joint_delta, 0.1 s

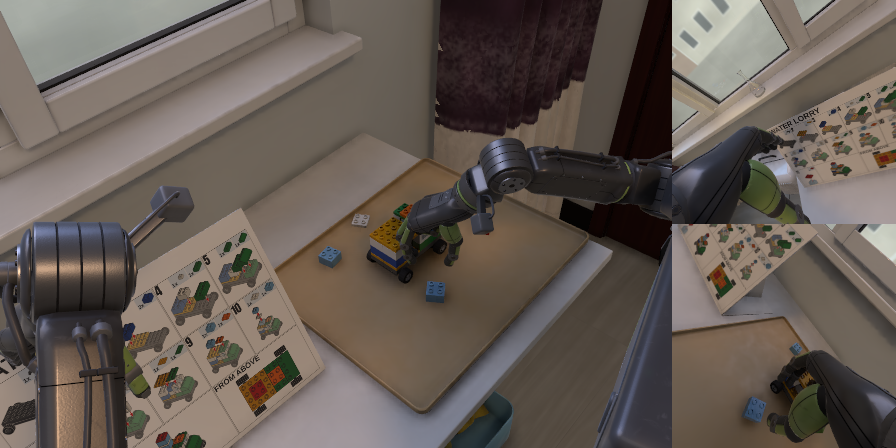R joints 15 55 -16 128 47 -78 26, 420 -261 95, 0 0 -100, 97 26 0, 45, tips 15 17 124, 24 76 126, 6 77 125, -10 40 66, -21 39 59. L joints 95 48 -59 97 70 -98 42, 532 249 366, 0 0 -100, -100 0 0, 96, tips 15 12 123, 21 -106 124, 4 -106 125, -13 -107 122, -28 -104 102. Torso joints 371. Base. Camera 116 385 835, 45 -59 -67, -84 -53 -9

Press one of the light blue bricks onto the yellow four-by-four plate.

R445512498492506570444499t500500500i500500500m500500500r500500500l500500500 L500500500499500500500500 B500500500
